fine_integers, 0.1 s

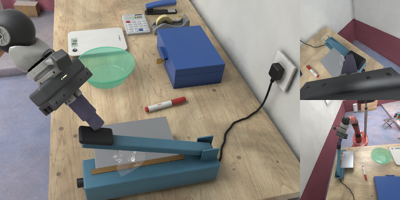R 628 -179 1001, 55 -44 -71, -63 -78 0, 0. Camera 639 -589 1443, 17 70 -69, 98 -21 2
62784,-17901,100056,25366,-8932,10460,0

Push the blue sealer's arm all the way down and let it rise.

63183,-14936,100406,25265,-9258,10221,0
